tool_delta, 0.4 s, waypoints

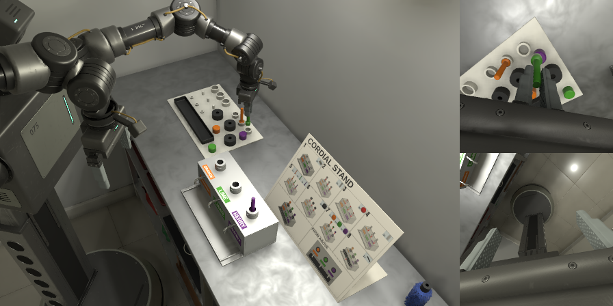R -248 660 609, 0 100 0, -21 0 -98, 110. L 72 1029 1213, 0 100 0, -36 0 -93, 11. Base. Camera 1171, 0 72 69, 100 0 0

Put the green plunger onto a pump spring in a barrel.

R500501500 L538642450500500516489 B500500500
